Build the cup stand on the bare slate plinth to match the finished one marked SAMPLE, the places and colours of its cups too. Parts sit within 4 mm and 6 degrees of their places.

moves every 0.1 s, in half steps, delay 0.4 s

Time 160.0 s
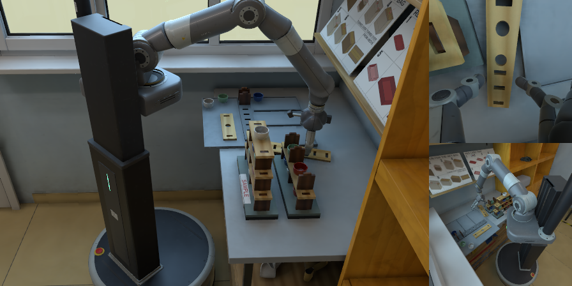C536 R598747581498600507524493597057t500459676i530625657m500539678r470625657e529607573

R500524500
R500522500
R499518502
R500512500
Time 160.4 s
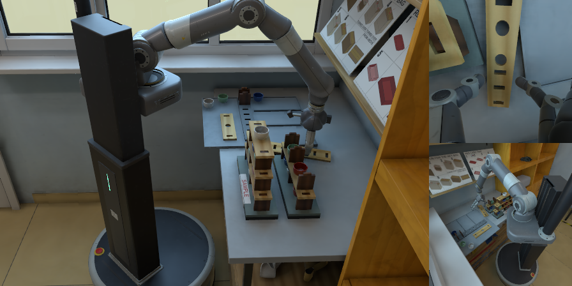C536 R597748581498600507524493597057t500459676i530625657m500539678r470625657e529609572

hold
hold
Rt500504500m500496500
Rt500505500m500495500
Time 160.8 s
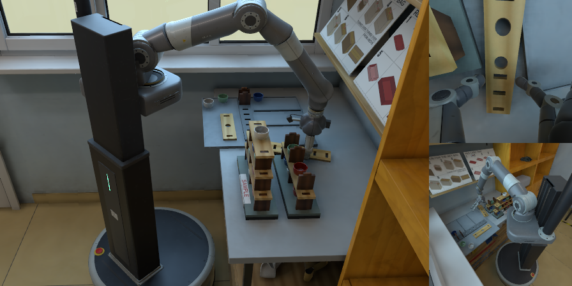C536 R598752581498600508524492597057t500459676i530625657m500539678r470625657e531612572

Rt500505500m500495500
Rt500504499i500499501m500493499
Rt500514497i500494505m500478494r500497503
Rt500524493i500493506m500463487r500493506
Rt500526491i500493506m500460484r500491508
